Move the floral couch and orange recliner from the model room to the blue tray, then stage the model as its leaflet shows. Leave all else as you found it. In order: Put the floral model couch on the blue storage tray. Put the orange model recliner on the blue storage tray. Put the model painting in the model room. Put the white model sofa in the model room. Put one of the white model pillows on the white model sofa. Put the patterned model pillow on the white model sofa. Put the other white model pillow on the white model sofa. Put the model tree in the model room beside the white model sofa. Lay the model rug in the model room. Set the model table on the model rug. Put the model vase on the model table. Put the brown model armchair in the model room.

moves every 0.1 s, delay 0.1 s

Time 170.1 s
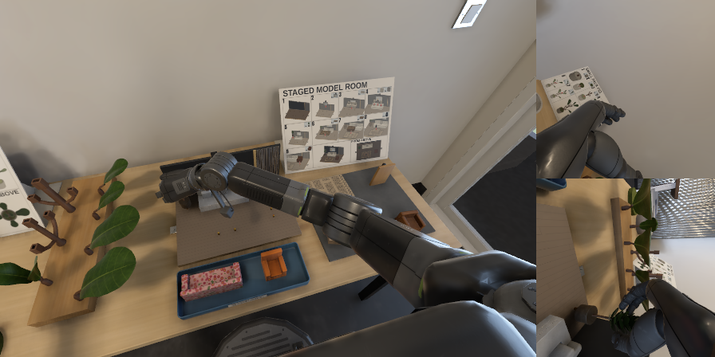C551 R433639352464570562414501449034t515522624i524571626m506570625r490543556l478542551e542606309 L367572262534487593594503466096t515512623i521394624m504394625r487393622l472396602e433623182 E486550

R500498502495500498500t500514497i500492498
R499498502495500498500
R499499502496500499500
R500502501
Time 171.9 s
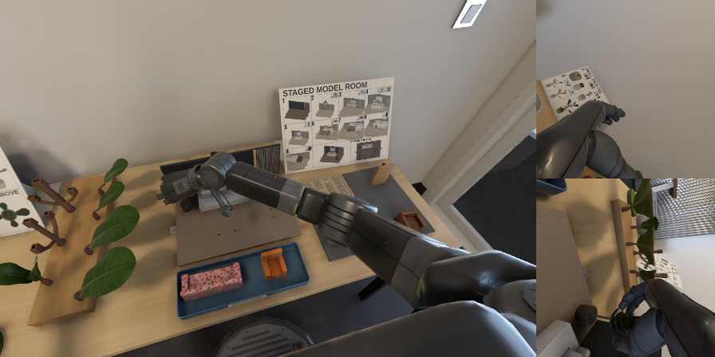C551 R433643353466575557414499449035t514521624i524571625m506571625r490543556l478542551e540605309 L367572262534487593594503466096t515512623i521394624m504394625r487393622l472396602e433623182 E486550

Rt501498500i500502499m500502499
Rt500498500i500503500m500503500
Rt501493500i500507500m500507500r500500503l500499503
Rt501495500m500507500r500499504
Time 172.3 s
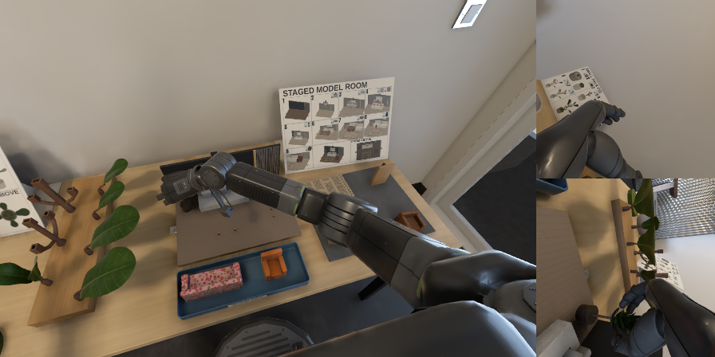C551 R433643353466575557414499449041t514518624i525575625m506574625r490543556l478542551e540605309 L367572262534487593594503466096t515512623i521394624m504394625r487393622l472396602e433623182 E486550

Rt501496500i499504500m500505500r500498507l501498506
Rl500499503
Rr500500504l500500503
Rr500500502l500500502
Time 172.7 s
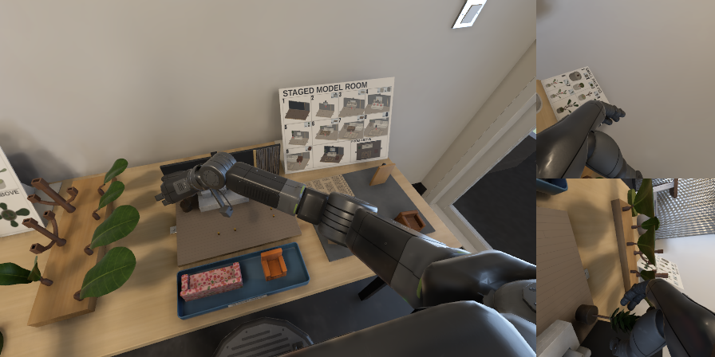C551 R433643353466575557414499449051t515514624i524580625m506580625r490541563l478540556e540605309 L367572262534487593594503466096t515512623i521394624m504394625r487393622l472396602e433623182 E486550

Rr500500502
hold
R501496500r500500502l500500501
R501490500
R501481501
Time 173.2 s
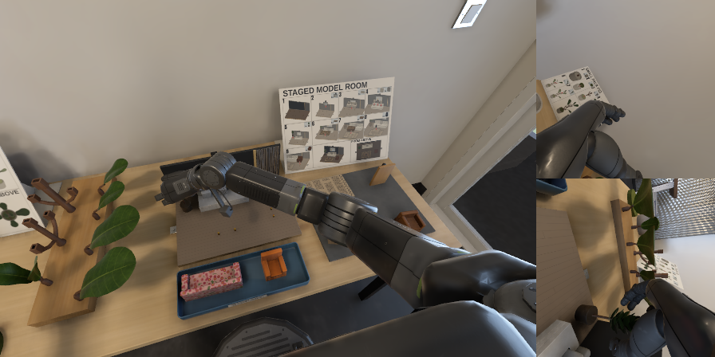C551 R433642353466575557414499449051t515513624i524580625m506580625r490541566l478540558e540605309 L367572262534487593594503466096t515512623i521394624m504394625r487393622l472396602e433623182 E486550

R501475501l501499501
R500472501
R500473500
R500478501
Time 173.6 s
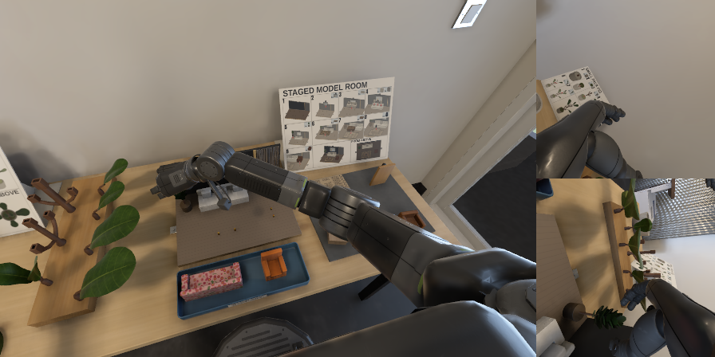C551 R433632353466575557414499449051t515513624i524580625m506580625r490541566l479539560e540602312 L367572262534487593594503466096t515512623i521394624m504394625r487393622l472396602e433623182 E486550

R501488501
hold
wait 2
Rt500498500i500503500m500501500
Rt500487501i500516498m500509500r500499505l500500501
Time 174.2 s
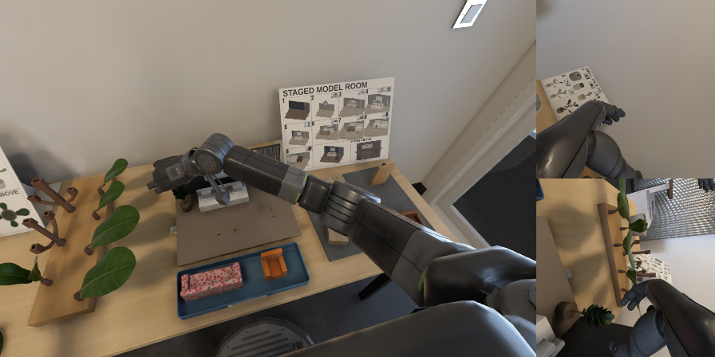C551 R433629353466575557414499449052t515513624i524580625m506580625r490541566l479539560e540601313 L367572262534487593594503466096t515512623i521394624m504394625r487393622l472396602e433623182 E486550

Rt499470497i499529494m499523497r498509528l500500515
Rt500460487i498538487m498539489r496543547l497520540
R501499500t500464482i497533485m498537486r496579535l492562539
Ri498521487r499579509l489583508
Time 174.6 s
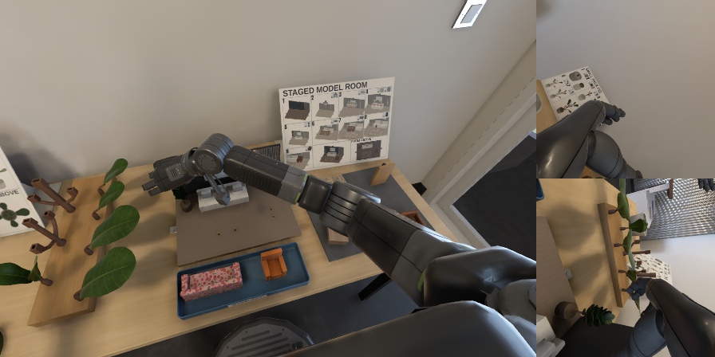C551 R433629353466575557414499449096t515478619i522615617m505611619r487563608l478546590e540601313 L367572262534487593594503466096t515512623i521394624m504394625r487393622l472396602e433623182 E486550

Rt500491492i499510493m499513492l493565484
Rt500497497r501519491l499526484
Rr501506496l501507493
R504495501499501500500t500505505i500494505m500493506r500495505l503494506
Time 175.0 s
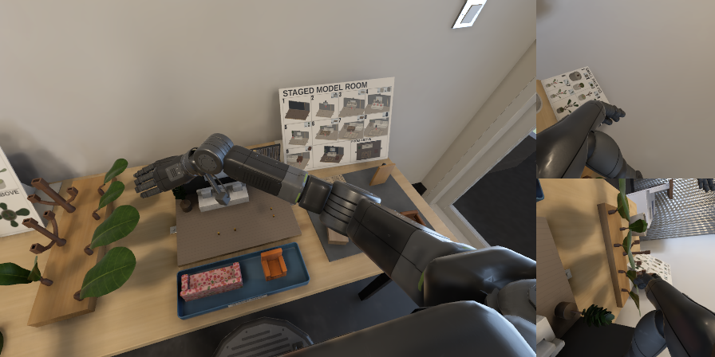C551 R433629353466575557414499449096t515464607i521630607m504630609r487629605l470622587e541601313 L367572262534487593594503466096t515512623i521394624m504394625r487393622l472396602e433623182 E486550

R508486501498503500500t500511509i500488510m500488510r500489509l502491509
R519484500497508500500t500512509i500487510m500488510r500489509l502490510
R532492499495513500500t500510506i500487509m500488508r500488508l500496504
R544504499493518499500t501507503i500493504m500494503r500496503l500495504
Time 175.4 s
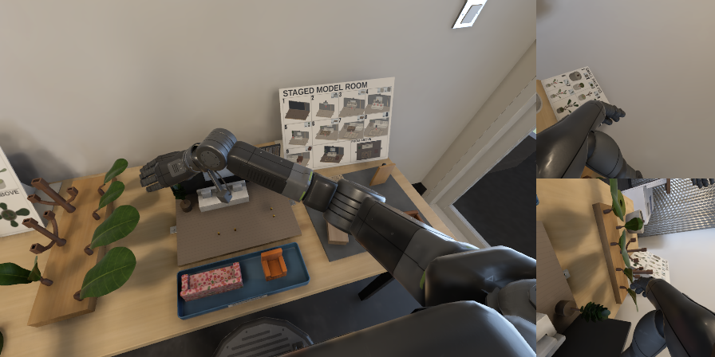C551 R439625352471577557410498457096t515476616i521616618m504617620r487617615l472613596e546602313 L367572262534487593594503466096t515512623i521394624m504394625r487393622l472396602e433623182 E486550

R548510499492520499500t500504502i500495503m500495503r500496503
R548512499492520500500t500504502r500497502
R548513499492521500500t500501501i500499500m500499500
R548514500492521500500t500500499i500496502m500497501
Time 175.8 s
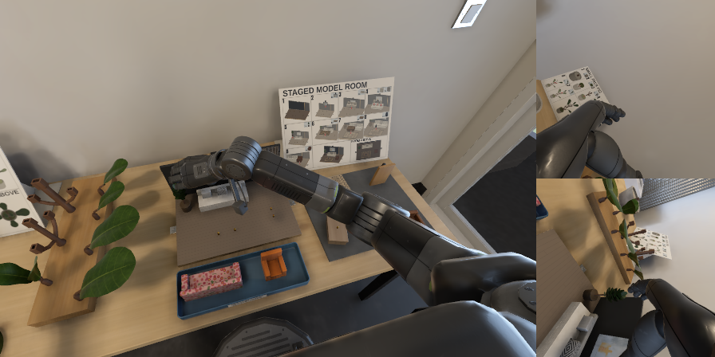C551 R457630352486583554402495482096t515481619i521611621m504612622r487612618l472609599e558608308 L367572262534487593594503466096t515512623i521394624m504394625r487393622l472396602e433623182 E486550

R548513500492521499500t500498499i500500501m500499500
R548513502492520500500t500501500i500501500
R547513503492520500500t500507503i500497501m500499501
R547514505493520501500t500502502i500500499m500501500
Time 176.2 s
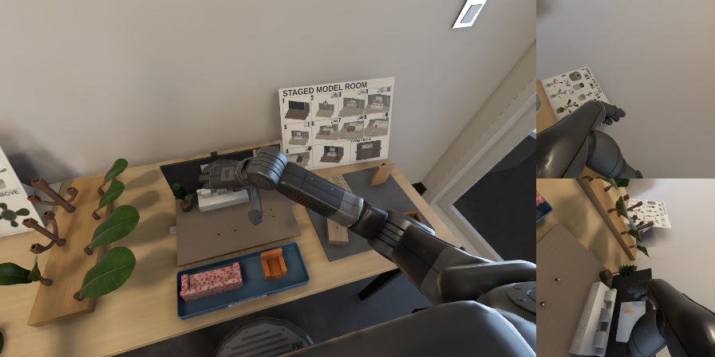C551 R473634352498588548400494506096t515481619i521611622m504611622r487612619l472609599e567612303 L367572262534487593594503466096t515512623i521394624m504394625r487393622l472396602e433623182 E486550

R547513506493520501500t500502501i500498501m500499500
R547513508493520502500t500498500i500502499m500501500
R547513509493521502500m500501500
R547514511493521503500e520505479
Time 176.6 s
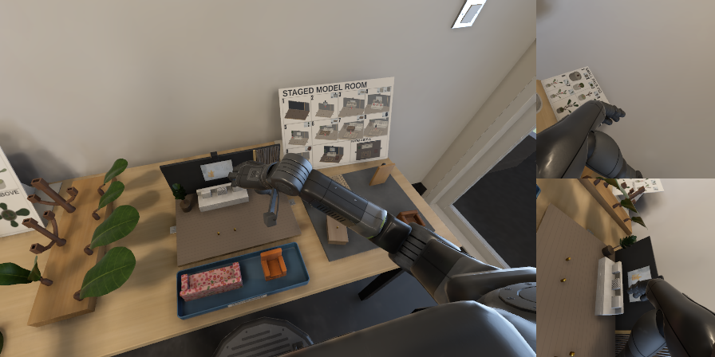C551 R491639354507592539406494532096t515483620i521610622m504611623r487612619l472609599e577614296 L366572262534487593594504466096t515512623i521394624m504394625r487393622l472396602e433623182 E486550

R546514512493520503500
R546514513493520504500
R546514514494521504500
R546514516494521504500
